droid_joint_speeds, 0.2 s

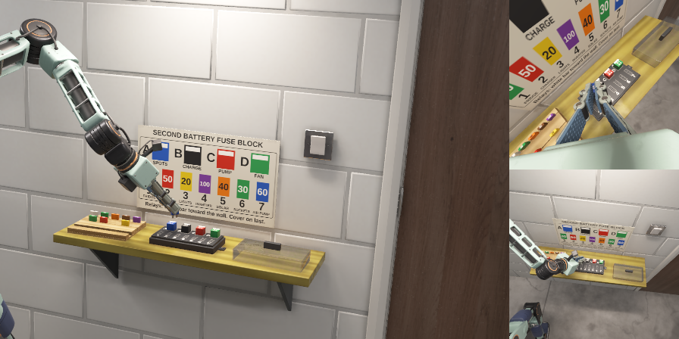R joints 20 69 -60 121 -44 -63 -116, 304 -515 840, 48 -51 -71, -72 -69 0, 5. Torso joints 351. Base. Camera -1355 -839 1355, 97 6 -23, 8 -100 6

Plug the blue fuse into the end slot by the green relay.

[0.74, 0.20, -0.07, -0.69, -0.60, -0.66, -0.25, 1.00, 0.000, 0.000, 0.000, 0.00]
